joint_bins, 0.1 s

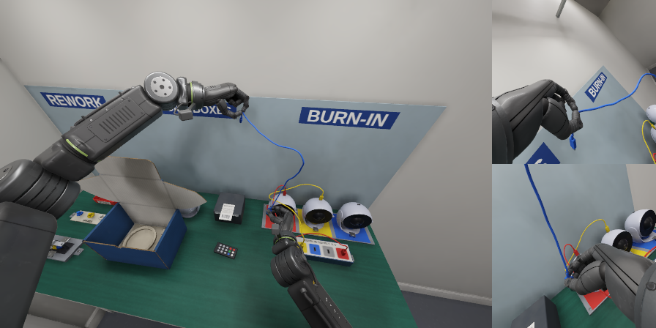R joints -9 15 -28 129 -41 -58 127, 477 -123 972, 81 47 -35, 49 -87 -3, 2, tips 13 31 104, 20 46 105, 4 45 106, -8 35 47, -18 35 43. L joints 90 30 -68 83 122 -40 -32, 584 -36 1286, 18 -64 -75, -22 72 -66, 0, tips 15 -33 91, 17 -44 92, 5 -38 55, -8 -35 48, -18 -35 44. Torso joints 779. Base. Camera 139 -7 1461, 78 -6 -63, -8 -100 0

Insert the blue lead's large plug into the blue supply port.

121 124 131 129 115 122 134 0 128 128 128 128 128 128 128 128 128 128 128 128 128 128 128 122 126 124 128 126 130 122 0 128 128 128 128 128 128 128 128 128 128 128 128 128 128 128 128 128 128 128
